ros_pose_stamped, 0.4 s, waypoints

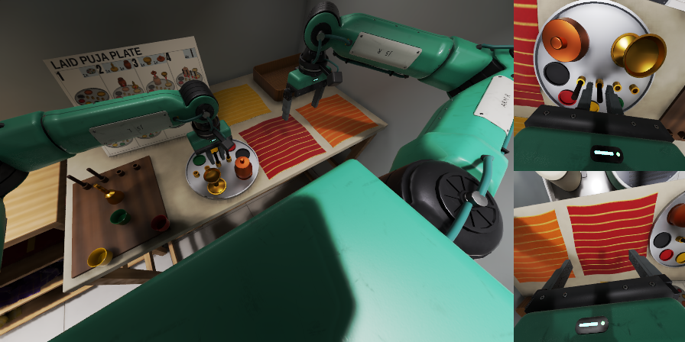R 430 -399 907, 0 0 -100, 0 100 0, 110. L 469 -107 811, 0 0 -100, 1 100 0, 25. Base. Head -32 57. Camera 114 -39 1258, 46 -28 -84, -53 -85 0
right_pose: {position: {x: 0.4302, y: -0.3991, z: 0.9070}, orientation: {x: 0.000, y: -1.000, z: -0.001, w: 0.001}}
right_gripper: {position: 0.1100}
left_pose: {position: {x: 0.4694, y: -0.1067, z: 0.8108}, orientation: {x: 0.005, y: 1.000, z: 0.002, w: 0.001}}
left_gripper: {position: 0.0250}
base: {forward: 0.0000, left: 0.0000, turn_left: 0.000}
head: {pan: -0.555, tilt: 0.996}

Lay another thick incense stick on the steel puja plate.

right_pose: {position: {x: 0.4303, y: -0.3993, z: 0.9068}, orientation: {x: 0.000, y: -1.000, z: -0.001, w: 0.001}}
left_pose: {position: {x: 0.4716, y: -0.1037, z: 0.8540}, orientation: {x: 0.005, y: 1.000, z: 0.002, w: 0.000}}
left_gripper: {position: 0.0280}
base: {forward: 0.0001, left: 0.0001, turn_left: 0.000}
